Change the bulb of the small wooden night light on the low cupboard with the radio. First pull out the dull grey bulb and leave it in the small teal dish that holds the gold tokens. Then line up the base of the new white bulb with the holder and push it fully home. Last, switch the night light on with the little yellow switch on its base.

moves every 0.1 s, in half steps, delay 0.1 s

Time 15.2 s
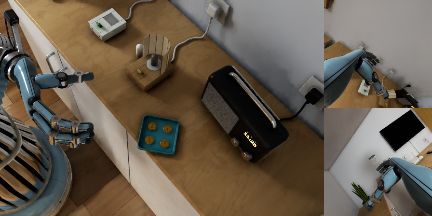C563 R473633319599511509511476404108t516523626i525655627m507655627r489656622l472656603e399677295 L434630450572517432440465428108t516477626i525345627m507345627r489344622l472344603e340669426

hold
Ri499500500m500498500
Ri497500500m499478502r500488503l500497502
Ri494500500m498444491r499453501l502470515
Ri493500500m500427472r500421478l507429508
Rm502440455r501425450l509413473
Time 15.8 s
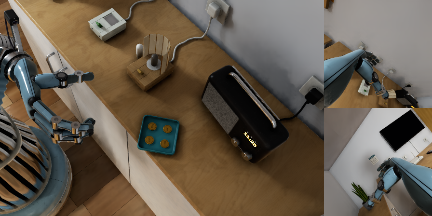C563 R473633319599511509511476404096t516523626i520655627m505614625r488624626l473637614e399677295 L434630450572517432440465428108t516477626i525345627m507345627r489344622l472344603e340669426

Ri497500500r501456452l504440449
Rr501487476l502477457
Rt500500499m500498494r501498492l501497481
Rt500499499l502500497
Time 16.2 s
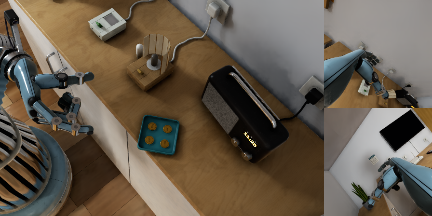C563 R473633319599511509511476404073t516523627i516655627m507569583r489564576l478561569e399677295 L434630450572517432440465428108t516477626i525345627m507345627r489344622l472344603e340669426

Rt500500499l502500497
Rt500511502i508497500m499497492r500498493l501499493
Rt497511502r500498493l501499493
Rt496519503i507496500m499497493r500497494l501499493
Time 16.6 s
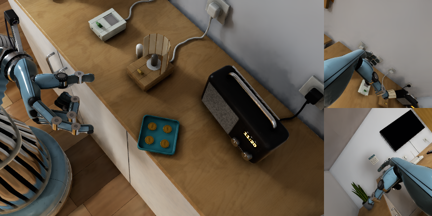C563 R473633319599511509511476404064t516530628i521654627m506568577r490562570l479560563e399677295 L434630450572517432440465428108t516477626i525345627m507345627r489344622l472344603e340669426

Rt496520501i502497500m500496495r500497495l501498495
Rt499520501m500496495r500497496l501498496
Rt501520499r500498497
Rt502520498
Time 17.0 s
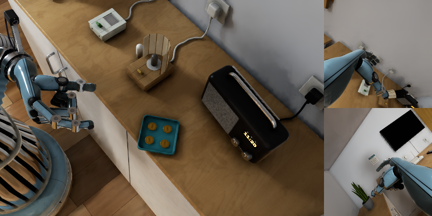C563 R473633319599511509511476404038t513552630i525650627m506564571r491559564l479558557e399677295 L434630450572517432440465428108t516477626i525345627m507345627r489344622l472344603e340669426

Rt502523496
Rt502524495
Rt502524494
Rt502523492
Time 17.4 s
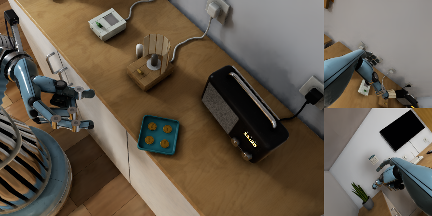C563 R473633319599511509511476404017t517574627i524650627m505566569r491558563l479558557e399677295 L434630450572517432440465428108t516477626i525345627m507345627r489344622l472344603e340669426

Rt502520492
Rt501515493
R507504508496498502500t500507497e492502507
R520516525490494506500e480506519
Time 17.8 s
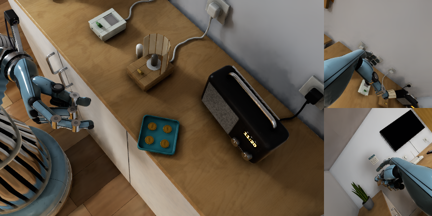C563 R473633320599512509511475404000t520596619i524650627m506563569r491558563l479558557e399677295 L434630449572517432440465428108t516477626i525345627m507345627r489344622l472344603e340669426

R532528541482490511500t499501499e490504517
R541534553478486515500t500503498e513502510
R547538559475484516500t500504497l501500500
R545540562474482517500t500504497
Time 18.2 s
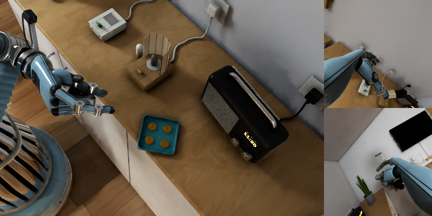C563 R481640330597522514521464409000t521601617i524650627m506561570r491558563l479558556e398677298 L434630450572517432440464428108t516477626i525345627m507345627r489344622l472344603e340669426

R540540562473482519500
R537538560471482518500
R534538558471482518500
R530538556473482519500
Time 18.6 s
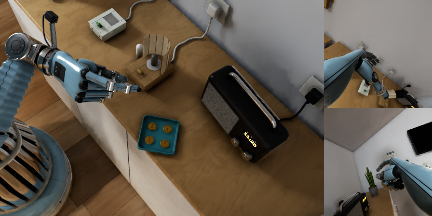C563 R490650343590538519538450422000t522604614i524650627m506562570r491558563l479558556e403678300 L434630450572517432440464428108t516477626i525345627m507345627r489344622l472344603e340669426

R527538554473480519500e525496500
R522536554472480516500e526496499
R519536552472482516500e521496503
R515536550473482519500
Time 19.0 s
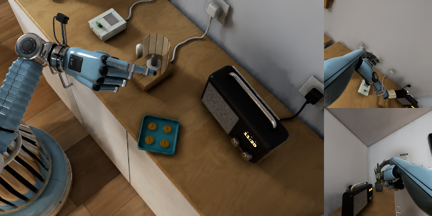C563 R495659356582554521554441440000t522604614i524650627m506562570r491558563l479558556e408677301 L434630449572517432440464428108t516477626i525345627m507345627r489344622l472344603e340669426

R511534550473482519500
R505534547471482518500
R502534545471482518500
R497534542473482519500
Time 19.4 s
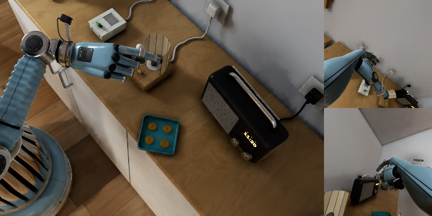C563 R497667366571569518569439461000t522604614i524650627m506562570r491558563l479558556e411677303 L434630450572517432440464428108t516477626i525345627m507345627r489344622l472344603e340669426

R492532542474482517500
R487532539474482517500
R484530537474484517500
R482528536472484516500
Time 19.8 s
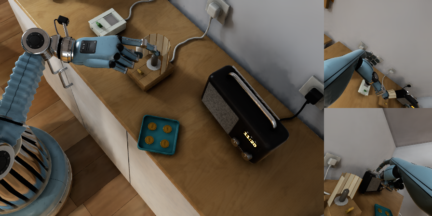C563 R494676375559580510581443484000t522604614i524650627m506562570r491558563l479558556e413676305 L434630450572517432440464428108t516477626i525345627m507345627r489344622l472344603e340669426

R486536536475484516500
R498548536481488512500
R510554535489492507500
R517552531495496504500
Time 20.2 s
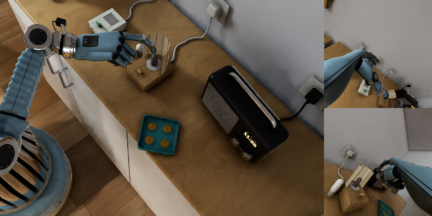C563 R492685383550587501587450501000t522604614i524650627m506562570r491558563l479558556e415676308 L434630450572517432440464428108t516477626i525345627m507345627r489344622l472344603e340669426

R516538521
R509516508
R502502501
Re506498497
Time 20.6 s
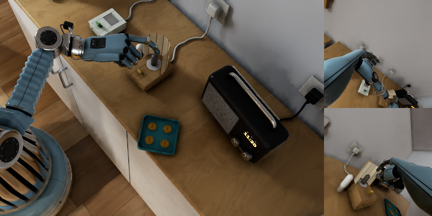C563 R495692386549587501587451502000t522604614i524650627m506562570r491558563l479558556e417676312 L434630450572517432440464428108t516477626i525345627m507345627r489344622l472344603e340669426

hold
hold
R514508512501500505500
R527516522501500510500
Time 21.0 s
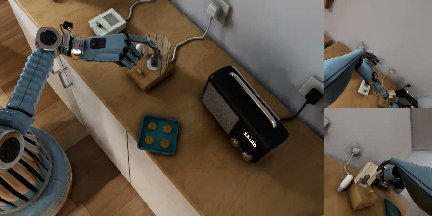C563 R495692387548588501588452502000t522604614i524650627m506562570r491558563l479558556e418676311 L434630450572517432440464428108t516477626i525345627m507345627r489344622l472344603e340669426

R527524522500500512500
R519526515
R508528509501500503500
R502530504
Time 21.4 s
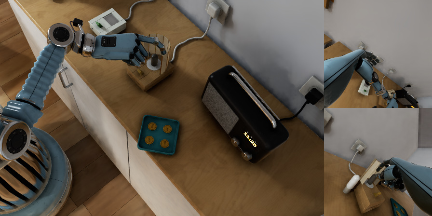C563 R500698391542591501591458502000t522604614i524650627m506562570r491558563l479558556e421675317 L434630450572517432440464428108t516477626i525345627m507345627r489344622l472344603e340669426

R500530500
R501526498
R501516498
hold
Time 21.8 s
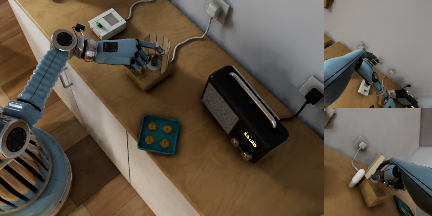C563 R501704391542591501591458502000t522604614i524650627m506562570r491558563l479558556e420675318 L434630450572517432440464428108t516477626i525345627m507345627r489344622l472344603e340669426

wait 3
Ri500494500
Ri501485504
Ri501485504
Ri500486502
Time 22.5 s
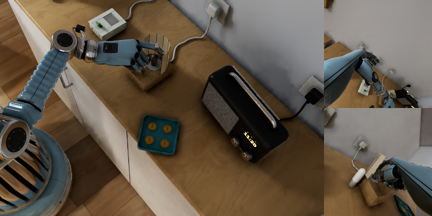C563 R501704391542591502591458502000t522604614i525643628m506562570r491558563l479558556e420675318 L434630450572517432440464428108t516477626i525345627m507345627r489344622l472344603e340669426

Ri500491500
Rt498500499i500490500
Rt497498500i500487500
Rt496497501i500485501
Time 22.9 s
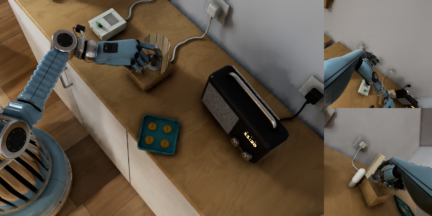C563 R501704391542591502591458502000t522604615i526634630m506562570r491558563l479558556e420675318 L434630450572517432440464428108t516477626i525345627m507345627r489344622l472344603e340669426

Rt496499500i499485501
Rt497501499i499485500
Rt498504498i498486500
hold
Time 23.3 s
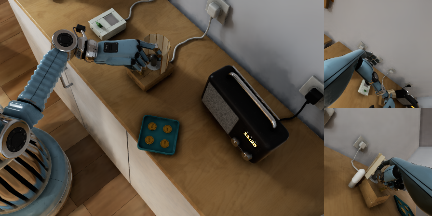C563 R501704391543590502590457502000t520602615i526631630m505560570r491558563l479558557e420675318 L434630450572517432440464428108t516477626i525345627m507345627r489344622l472344603e340669426

R496500500
R497492501t502503498
R498480499
R498470499t503504497
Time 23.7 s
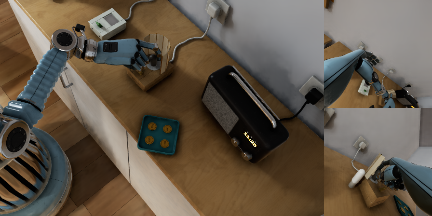C563 R501703391542591502591458502000t520602616i526630630m505562570r491558563l479558557e420675318 L434630450572517432440464428108t516477626i525345627m507345627r489344622l472344603e340669426

R498470499
R498472496t500504497
R492470491t498504497
R477470475
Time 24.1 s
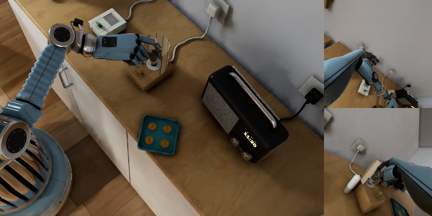C563 R500697391542591502591458502000t522602616i526630631m506562570r491558563l479558557e420675317 L434630450572517432440464428108t516477626i525345627m507345627r489344622l472344603e340669426

R467472456
R473482434500498500500e484500431
R489494418
R507506407498496499500
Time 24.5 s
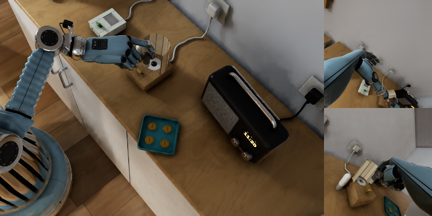C563 R495691382542591502591458503000t521602615i526630631m505561570r491558563l479558557e417676307 L434630450572517432440464428108t516477626i525345627m507345627r489344622l472344603e340669426

R520512405498494499500
R522514404499496502500
R523514403500496500500
R523514403500496500500
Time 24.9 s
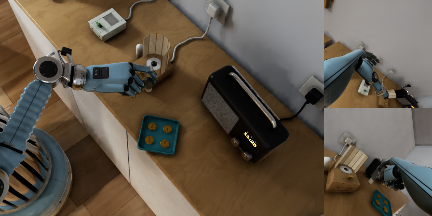C563 R498693361541591503591458506000t521602615i526630631m505561570r491558563l479558557e415671286 L434630449572517432440465428108t516477626i525345627m507345627r489344622l472344603e340669426

R521516406500496500500
R520520417498496499500
R516526431498496499500
R511532456
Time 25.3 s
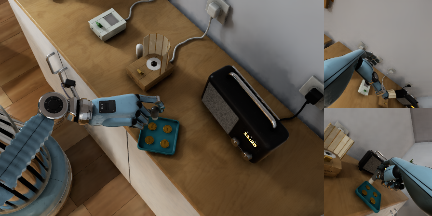C563 R503697341542591504590458510000t521602615i526630631m505561570r491558563l479558557e413662268 L434630449572517432440465428108t516477626i525345627m507345627r489344622l472344603e340669426

R507536476
R500524491
hold
hold
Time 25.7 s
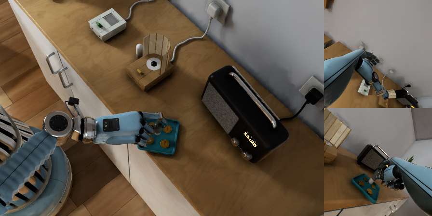C563 R504704334542591504590458511000t521602615i526630631m505561570r491558563l479558557e411660266 L434630450572517432440464428108t516477626i525345627m507345627r489344622l472344603e340669426

hold
R504504500499500506500
R508506502497500510500
R506508501498500508500
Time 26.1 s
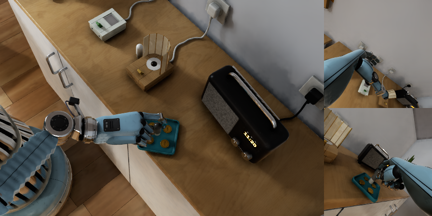C563 R505704334539592503591461511000t521602615i526630631m505561570r491558563l479558557e412660265 L434630450572517432440465428108t516477626i525345627m507345627r489344622l472344603e340669426

R504510500499500506500
R500510500
R500510500
hold
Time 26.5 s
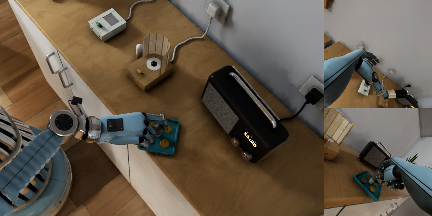C563 R505707334536593503593464511000t521602615i526630631m505561570r491558563l479558557e414659266 L434630450572517432440464428108t516477626i525345627m507345627r489344622l472344603e340669426

R500502500
hold
hold
Rt497488507i500508500
Rt497486508i500512499
